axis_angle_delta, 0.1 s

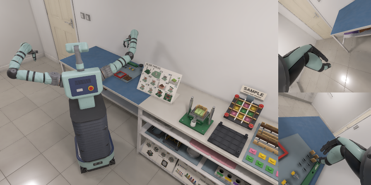R 528 -548 305, 1 1 -100, 77 63 1, 18, tips 12 24 105, 20 54 105, 5 54 105. L 455 399 314, 0 0 -100, -100 9 0, 1, tips 13 -29 104, 13 -49 105, 6 -37 62. Base. Camera -1476 25 1240, 74 -28 -61, -33 -94 3

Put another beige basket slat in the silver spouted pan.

right position: 0.0 0.0 0.0; gripper: 1.8; thumb: 0.0 0.0 0.0; index: 0.0 0.0 0.0; middle: 0.0 0.0 0.0
left position: 0.0 0.0 0.0; gripper: 0.1; thumb: 0.0 0.0 0.0; index: 0.0 0.0 0.0; middle: 0.0 0.0 0.0
base: 3.9 1.6 0.9
